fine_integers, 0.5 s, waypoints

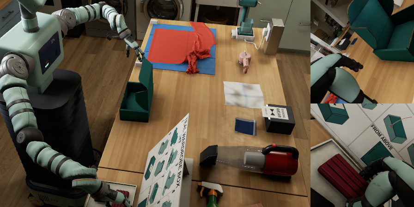R 593 -553 922, 0 0 -100, 100 7 0, 51, tips 12 8 104, 18 71 105, 3 72 105. L 432 233 1034, 13 -6 -99, -91 40 -14, 81, tips 13 10 103, 18 -85 105, 3 -89 105. Base. Camera 845 -1101 1966, -16 73 -67, 97 23 2
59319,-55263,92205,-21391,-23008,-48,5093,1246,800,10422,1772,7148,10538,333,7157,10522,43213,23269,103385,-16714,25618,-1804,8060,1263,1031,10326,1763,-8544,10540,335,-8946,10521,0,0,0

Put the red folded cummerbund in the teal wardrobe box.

59279,-55166,94538,-21390,-23007,-48,3167,1459,3334,10045,1706,5492,10341,333,6160,10414,43219,23274,103379,-16708,25608,-1818,8060,1275,1044,10363,1776,-8873,10423,339,-8983,10517,-19,3,1
